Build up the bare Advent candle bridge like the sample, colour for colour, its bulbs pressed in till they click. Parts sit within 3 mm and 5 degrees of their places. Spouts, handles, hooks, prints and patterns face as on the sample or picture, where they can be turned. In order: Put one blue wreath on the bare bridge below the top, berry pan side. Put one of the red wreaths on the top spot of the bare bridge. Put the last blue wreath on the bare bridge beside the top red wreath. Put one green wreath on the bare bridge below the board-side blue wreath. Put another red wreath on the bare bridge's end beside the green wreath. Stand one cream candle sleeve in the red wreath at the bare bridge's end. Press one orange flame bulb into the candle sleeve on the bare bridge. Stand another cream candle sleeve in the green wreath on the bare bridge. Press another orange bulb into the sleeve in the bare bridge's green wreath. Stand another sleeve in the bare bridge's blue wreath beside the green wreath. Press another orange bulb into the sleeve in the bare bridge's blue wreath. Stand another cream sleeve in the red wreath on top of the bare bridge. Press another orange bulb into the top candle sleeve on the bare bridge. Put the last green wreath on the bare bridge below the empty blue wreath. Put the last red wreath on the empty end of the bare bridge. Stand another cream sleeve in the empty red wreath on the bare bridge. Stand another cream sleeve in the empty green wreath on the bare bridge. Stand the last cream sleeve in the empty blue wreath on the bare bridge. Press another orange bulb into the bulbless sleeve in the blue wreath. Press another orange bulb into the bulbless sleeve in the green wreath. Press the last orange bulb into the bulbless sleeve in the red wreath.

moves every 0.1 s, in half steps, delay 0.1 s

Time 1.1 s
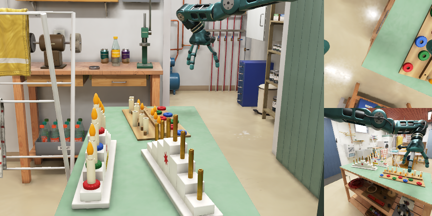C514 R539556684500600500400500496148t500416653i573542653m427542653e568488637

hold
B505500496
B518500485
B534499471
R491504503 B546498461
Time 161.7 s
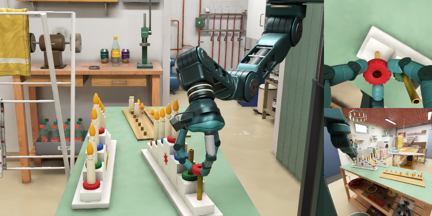C514 R521585455499600499471501596034t500474652i521512652m477513651e555549522

R500546500i486487492m514486492
R500552502i486487492m514486492
R500554502i486487492m514486492
R500546500i486486492m514486492
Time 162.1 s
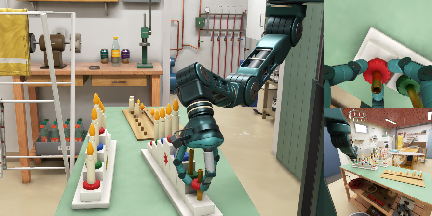C514 R521594455499600499471501596034t500474652i521512652m477513651e556552523

R500538500i487487492m514486492
R500524500i487486492m514486492
Ri487486492m514486492
Ri487486492m514486492
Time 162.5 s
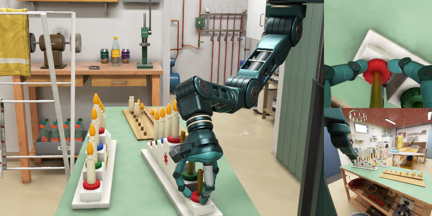C514 R521601455499600499471501596034t500474652i521512652m477513651e556554524

Ri487486492m514486492
Ri487486492m514486492
R500500500t500509497i492492496m508492496
R500502500t500501500i499499500m501499500
R500490500t500499500i501500500m499500500
R500466502t500499500i501501500m499501500
R500434502t500498500i501501500m499501500
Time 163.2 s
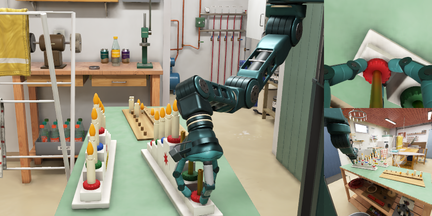C514 R521598455499600499471501596039t500472652i523513652m475514652e556553524

R498408504t500498500i502501500m498501500
R492394510500502500500t500495500i505503500m496502500
R484390518502506500500t500496500i505503500
R473398529502508500500
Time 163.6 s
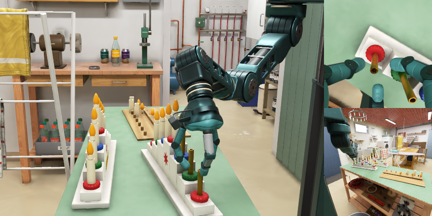C514 R520580457499600499472501596045t500468652i526515652m473516652e554549522

R461410545500512500500t500499500
R448426563500514498500
R440442575500516498500
R438456581502520500500
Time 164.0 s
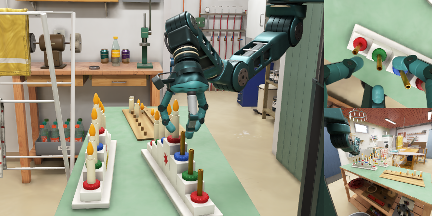C514 R511562467499600499481501598050t500467652i529516652m471517652e547541524

R436468586502522500500
R436478590500522500500
R438486593500520500500
R440490595502520500500
